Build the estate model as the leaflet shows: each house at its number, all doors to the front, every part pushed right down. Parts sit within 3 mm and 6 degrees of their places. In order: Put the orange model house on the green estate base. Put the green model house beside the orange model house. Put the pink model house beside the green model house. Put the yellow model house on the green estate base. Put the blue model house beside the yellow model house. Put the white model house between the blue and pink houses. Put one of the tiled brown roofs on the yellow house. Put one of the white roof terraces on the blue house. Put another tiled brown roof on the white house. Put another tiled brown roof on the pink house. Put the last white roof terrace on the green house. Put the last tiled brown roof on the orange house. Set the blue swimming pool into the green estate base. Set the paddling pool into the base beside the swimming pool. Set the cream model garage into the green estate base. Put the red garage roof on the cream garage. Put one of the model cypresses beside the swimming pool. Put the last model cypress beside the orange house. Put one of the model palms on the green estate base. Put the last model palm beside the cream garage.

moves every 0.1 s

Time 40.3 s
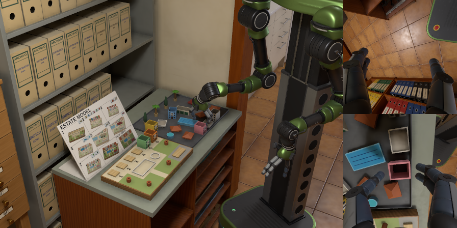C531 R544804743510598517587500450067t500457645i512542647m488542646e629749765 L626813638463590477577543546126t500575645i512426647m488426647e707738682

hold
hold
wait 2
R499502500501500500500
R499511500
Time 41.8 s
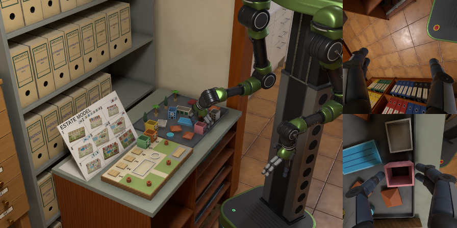C531 R543813743510598518586500450064t500459645i512540647m488540646e628750765 L626813638463590477577543546126t500575645i512426647m488426647e707738682

Rt500504500i500497500m500497500
Rt500502500i500498500m500498500
Rt500502500i500498500m500499500
Rt500508499i500493499m500494499
Rt500513498i500490499m500490499
Rt500513497i500489498m500489498
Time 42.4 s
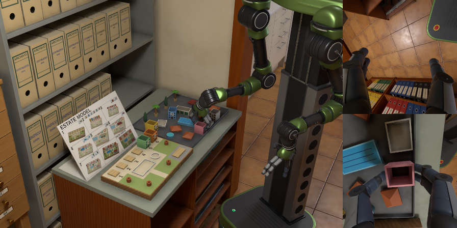C531 R543813743510598518587500450052t500465645i512534647m488535646e628750765 L626813638463590477577543546126t500575645i512426647m488426647e707738682

Rt500513497i500489498m500489498
Ri500489498
Ri500488498m500489498
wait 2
R500495500
R499487499
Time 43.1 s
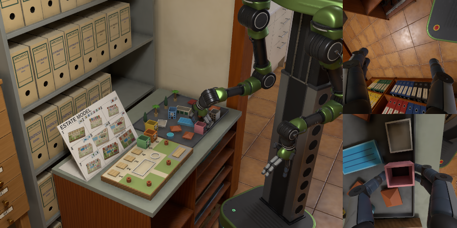C531 R543812743510598518586500450051t500466645i512534647m488534646e628750765 L626813638463590477577543546126t500575645i512426647m488426647e707738682

R494472498
R486457496
R470446491500499500500
R453443487
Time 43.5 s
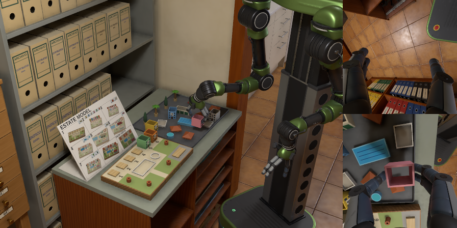C531 R537798741510598518587500450051t500466645i512534647m488534646e625751763 L626813638463590477577543546126t500575645i512426647m488426647e707738682

R439452483500499500500
R432465481500499500500
R429480480
R429490480500499500500
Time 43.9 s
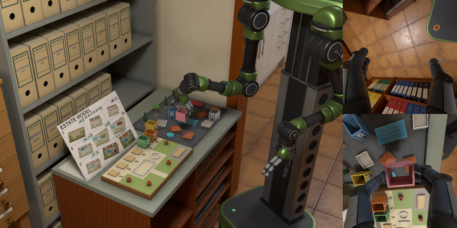C531 R514787734510598518587500451051t500466645i512534647m488534646e603754751 L625813638463590477577543546126t500575645i512426647m488426647e707738682

R429496480
R430499480500499501500
R432499480
R437499482499498501500
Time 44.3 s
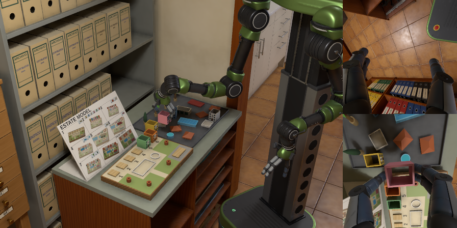C531 R490786727510598518588500452051t500466645i512534647m488534646e580751742 L625813638463590477577543546126t500575645i512426647m488426647e707738682

R452499486
R469499492
R486499496
hold
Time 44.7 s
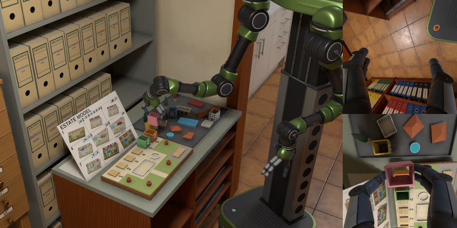C531 R480786724510598517588499453051t500466645i512534647m488534646e569747738 L625813638463590477578543546126t500575645i512426647m488426647e707737682

hold
R500499500500500501500
hold
hold
hold
